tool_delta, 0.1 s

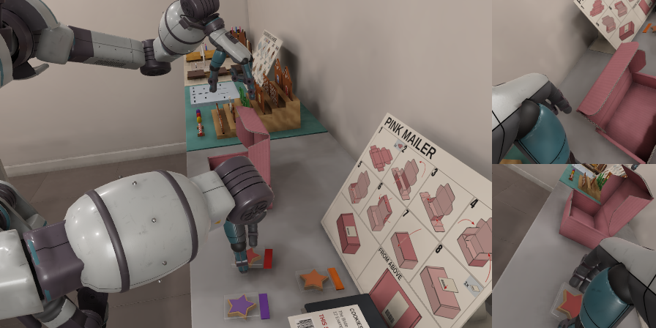R -49 530 653, 0 100 2, 7 -2 100, 54, tips 21 17 153, 29 92 155, 6 92 155. L -68 315 1115, -16 99 5, -93 -17 32, 67, tips 22 1 153, 22 -120 155, 8 -54 93. Base. Camera 571, -4 45 89, 100 9 0

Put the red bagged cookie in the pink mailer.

R509518455500496502485t501512499i500493499m500496499 L500501500500500500488t499490500i499509500m500500500 B500500500
